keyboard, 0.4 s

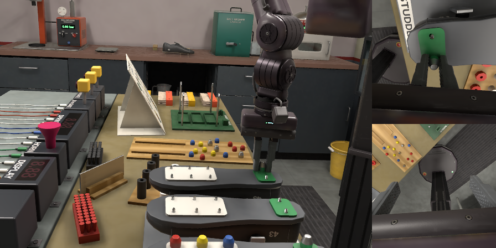R 225 -102 1371, 0 100 0, 58 0 81, 110. L 185 334 738, 0 100 0, -99 0 10, 16. Base. Camera 487, 2 32 95, 100 -5 0

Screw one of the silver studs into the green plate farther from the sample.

L> e25 z11
